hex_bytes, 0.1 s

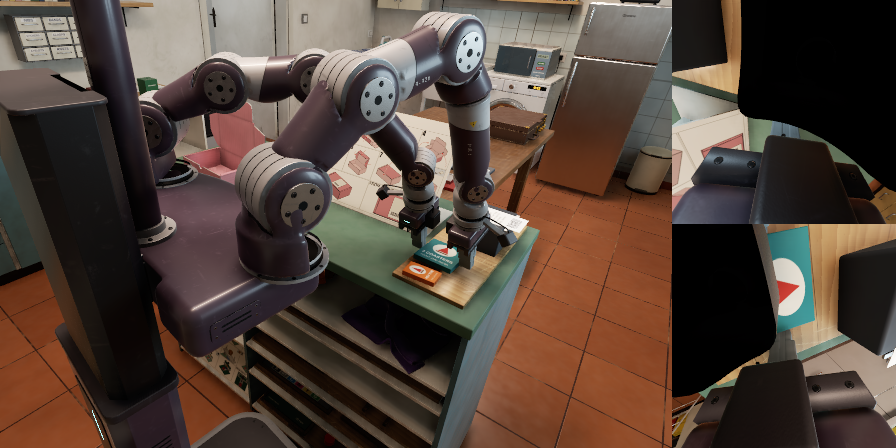R 318 515 746, 20 96 21, 64 -29 71, 0. L 224 516 825, 18 95 24, -63 30 -71, 0. Base. Camera 551, 2 50 87, 100 -4 0

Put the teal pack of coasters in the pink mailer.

80783B738800800800FFF7FA7B7732800800800FFF800800800
